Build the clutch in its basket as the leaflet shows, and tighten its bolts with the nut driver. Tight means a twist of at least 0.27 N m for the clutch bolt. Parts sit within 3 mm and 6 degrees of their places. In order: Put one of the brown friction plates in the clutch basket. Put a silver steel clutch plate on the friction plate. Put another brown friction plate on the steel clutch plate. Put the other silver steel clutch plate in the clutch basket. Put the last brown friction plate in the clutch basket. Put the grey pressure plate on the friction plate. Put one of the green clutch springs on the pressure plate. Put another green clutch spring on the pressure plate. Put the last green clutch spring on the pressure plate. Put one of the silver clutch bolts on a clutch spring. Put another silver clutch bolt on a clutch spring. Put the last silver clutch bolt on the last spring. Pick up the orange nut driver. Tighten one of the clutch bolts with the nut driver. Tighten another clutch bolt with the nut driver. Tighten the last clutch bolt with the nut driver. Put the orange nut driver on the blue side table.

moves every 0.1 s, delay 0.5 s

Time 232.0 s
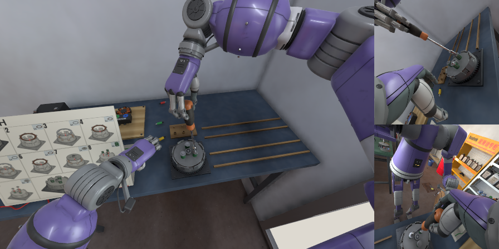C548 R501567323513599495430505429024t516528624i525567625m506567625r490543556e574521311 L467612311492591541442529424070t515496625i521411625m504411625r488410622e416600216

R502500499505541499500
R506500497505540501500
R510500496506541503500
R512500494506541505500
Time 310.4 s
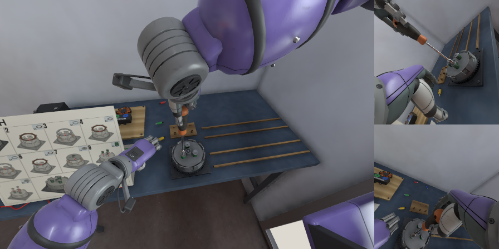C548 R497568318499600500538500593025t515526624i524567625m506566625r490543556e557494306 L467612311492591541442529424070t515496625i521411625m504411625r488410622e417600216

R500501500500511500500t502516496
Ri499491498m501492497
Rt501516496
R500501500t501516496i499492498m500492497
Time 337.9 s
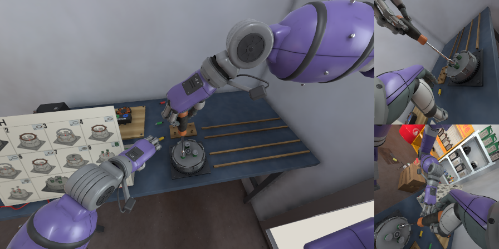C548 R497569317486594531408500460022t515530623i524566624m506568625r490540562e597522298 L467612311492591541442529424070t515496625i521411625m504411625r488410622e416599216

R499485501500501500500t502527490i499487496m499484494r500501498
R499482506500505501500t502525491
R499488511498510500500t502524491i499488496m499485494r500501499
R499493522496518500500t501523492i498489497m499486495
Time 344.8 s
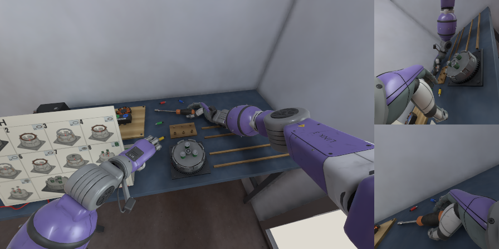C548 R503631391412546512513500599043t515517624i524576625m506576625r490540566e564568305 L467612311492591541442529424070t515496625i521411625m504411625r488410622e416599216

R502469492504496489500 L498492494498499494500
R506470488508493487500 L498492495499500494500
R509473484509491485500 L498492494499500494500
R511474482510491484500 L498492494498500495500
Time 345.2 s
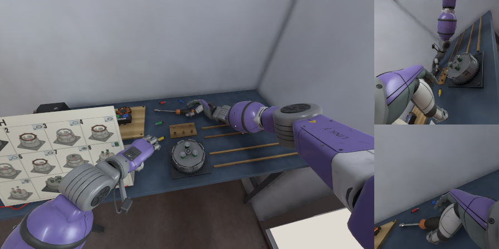C548 R503624391414550512514500599067t515506624i524588625m507588626r490540566e571562306 L467610310497592540444531424070t515496625i521411625m504411625r488410622e415599215

R511476481511491483500 L498492495498499495500
R511477481511491483500 L498493495499499495500
R511477482510491483500 L499496497
R510477483509492484500
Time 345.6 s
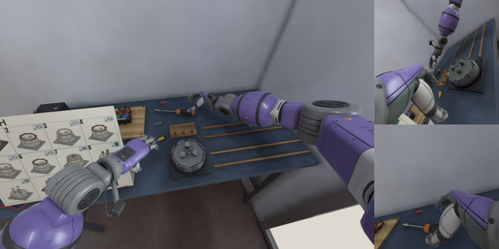C548 R505612386424564510505490599070t515504624i524589625m507590625r490540566e583558302 L466607307504592538447534423070t515496625i521411625m504411625r488410622e412597213

R508481485508493487500
R507485488506494490500
R504493493503496494500 L500500500
hold
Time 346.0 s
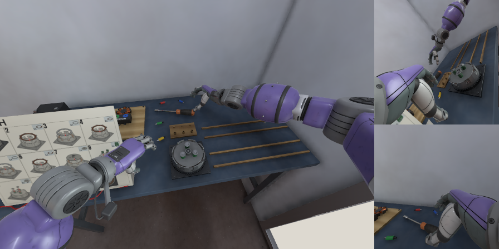C548 R511602379441579513488475596070t515504624i524589625m507590625r490540566e594552298 L465604305510593536450536421070t515496625i521411625m504411625r488410622e411596211

hold
hold
hold
hold
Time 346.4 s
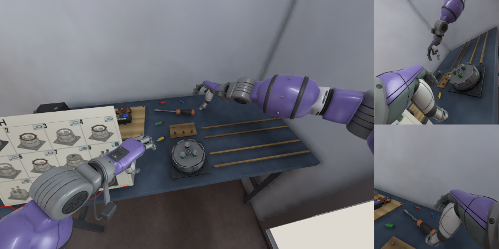C548 R514596374452586517476469592070t515504624i524589625m507590625r490540566e598546296 L466604305510593536450536421070t515496625i521411625m504411625r488410622e411596212

hold
hold
hold
hold
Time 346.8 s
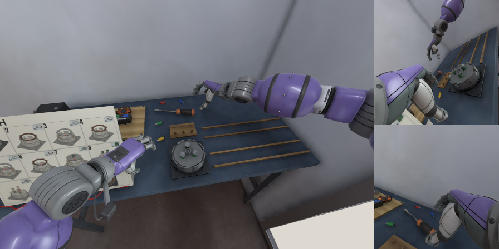C548 R514597374452586516476469592070t515504624i524589625m507590625r490540566e598546296 L466604305510593536450536421070t515496625i521411625m504411625r488410622e411596211

hold
hold
hold
hold
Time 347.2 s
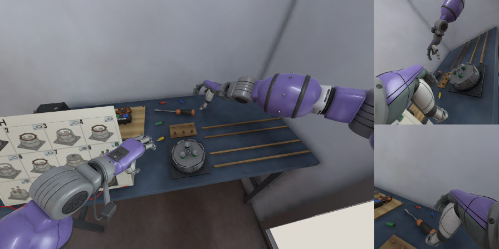C548 R514597374452586516476469592070t515504624i524589625m507590625r490540566e598546296 L466604305510593536450536421070t515496625i521411625m504411625r488410622e411596211

hold
hold
hold
hold
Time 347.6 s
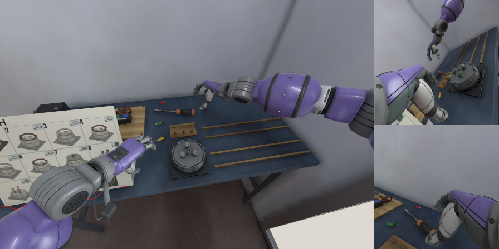C548 R514597374452586516476469592070t515504624i524589625m507590625r490540566e598546296 L466604305510593536450536421070t515496625i521411625m504411625r488410622e411596211

done
